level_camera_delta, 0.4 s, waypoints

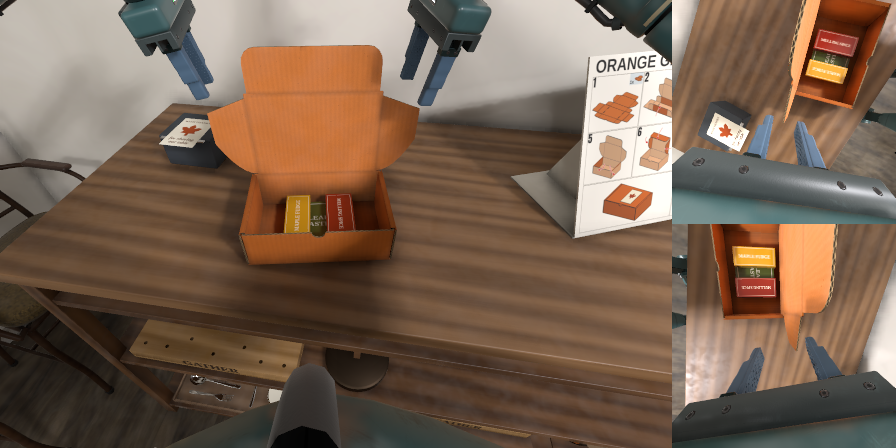R 120 195 488, -17 98 12, -25 -16 95, 59. L -202 198 498, 19 97 16, 7 15 -99, 31. Base. Head -4 45. Camera 444, 0 71 71, 100 0 0

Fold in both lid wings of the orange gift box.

R504505527496523508500 L500500500500500500500 B500500500
